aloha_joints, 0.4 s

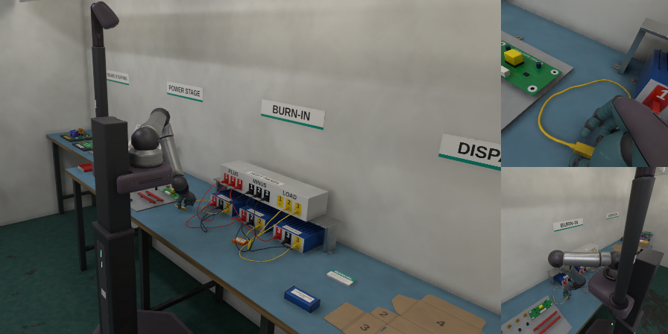R joints -50 84 -22 118 -11 -64 61, 381 204 19, -8 37 -93, 98 19 0, 14, tips 16 27 124, 16 68 125, 7 43 71, -10 40 62, -21 39 57. Torso joints 856. Base. Camera -727 -1516 887, 65 70 -29, 74 -67 5
[-0.876, 1.465, -0.384, 2.061, -0.187, -1.118, 1.065, 0.14, 0.016, 0.027, 0.124, 0.016, 0.068, 0.125, 0.007, 0.043, 0.071, -0.010, 0.040, 0.062, -0.021, 0.039, 0.057, 0.856, 0.000, 0.000, 0.000]

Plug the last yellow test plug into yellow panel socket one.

[-0.880, 1.426, -0.392, 2.094, -0.201, -1.113, 1.067, 0.16, 0.015, 0.026, 0.124, 0.015, 0.068, 0.125, 0.006, 0.044, 0.074, -0.010, 0.040, 0.065, -0.022, 0.040, 0.059, 0.857, 0.000, 0.000, 0.000]
